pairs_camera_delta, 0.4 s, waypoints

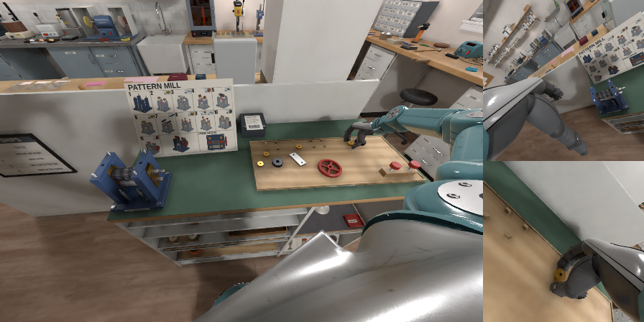R 509 -86 750, 1 67 74, -9 -74 67, 36, tips 15 22 125, 24 72 126, 6 72 126. L -375 -42 120, 0 67 74, 50 64 -58, 96, tips 15 12 123, 21 -106 124, 4 -106 125. Base. Head -30 48. Camera 1384, 0 -67 -74

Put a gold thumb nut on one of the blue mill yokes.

R: position x=+0 y=+1 z=+1 rotation rx=-0.1 ry=+0.0 rz=+0.0 grip=-12 thumb thumb_x=+0 thumb_y=+6 thumb_z=+0 index index_x=+0 index_y=-7 index_z=+0 middle middle_x=+0 middle_y=-6 middle_z=+0 | L: position x=+0 y=+0 z=+0 | base forward=+0 left=+0 turn_left=+0.0
